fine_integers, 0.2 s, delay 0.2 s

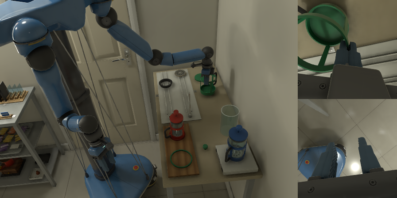R 401 -300 216, 28 -8 -96, 7 -99 10, 39. L 499 563 116, 0 0 -100, 17 -99 0, 4. Base. Camera 1020 -719 1136, -48 61 -63, 83 54 -12
40103,-30005,21615,30181,1346,4244,3927,49860,56308,11571,31260,2603,-31,415,0,0,0

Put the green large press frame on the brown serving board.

40077,-30040,21615,30183,1346,4250,3927,49858,56297,14139,31285,2606,-20,0,5,7,1
